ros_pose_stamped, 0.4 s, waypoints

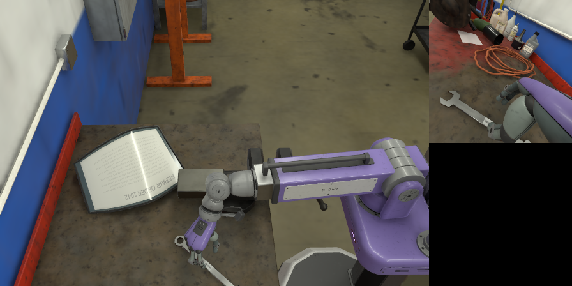R 587 155 83, -17 9 -98, 68 73 -5, 46, tips 15 17 122, 24 77 123, 6 78 123, -8 32 78, -18 32 70. Camera 564 708 1165, 0 -68 -73, -100 1 -1
pose: {position: {x: 0.5867, y: 0.1546, z: 0.0834}, orientation: {x: -0.366, y: -0.926, z: -0.010, w: 0.094}}
gripper: {position: 0.0457}
thumb: {thumb_x: 0.0152, thumb_y: 0.0172, thumb_z: 0.1222}
index: {index_x: 0.0238, index_y: 0.0775, index_z: 0.1228}
middle: {middle_x: 0.0065, middle_y: 0.0784, middle_z: 0.1233}
ring: {ring_x: -0.0084, ring_y: 0.0319, ring_z: 0.0779}
little: {little_x: -0.0185, little_y: 0.0324, little_z: 0.0704}

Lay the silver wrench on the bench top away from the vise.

pose: {position: {x: 0.5851, y: 0.1543, z: 0.1342}, orientation: {x: -0.366, y: -0.926, z: -0.010, w: 0.096}}
thumb: {thumb_x: 0.0148, thumb_y: 0.0166, thumb_z: 0.1215}
index: {index_x: 0.0242, index_y: 0.0774, index_z: 0.1228}
middle: {middle_x: 0.0060, middle_y: 0.0782, middle_z: 0.1235}
ring: {ring_x: -0.0084, ring_y: 0.0318, ring_z: 0.0775}
little: {little_x: -0.0182, little_y: 0.0327, little_z: 0.0706}
